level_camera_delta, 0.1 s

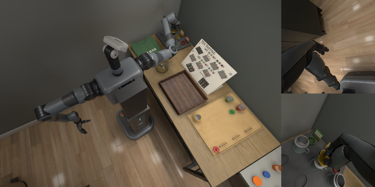R 314 1001 1202, -3 100 1, 75 2 66, 6, tips 17 34 124, 24 57 125, 6 56 125, -14 43 57. L -595 1318 250, 50 85 14, 44 -40 81, 96, tips 17 13 122, 29 -106 123, 6 -107 125, -18 -107 121. Base. Camera 2000, -4 91 41, 100 4 0

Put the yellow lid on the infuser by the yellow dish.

R500513500500499499494t502517494i499490496m500493497r500500500 L500500500 B500500500
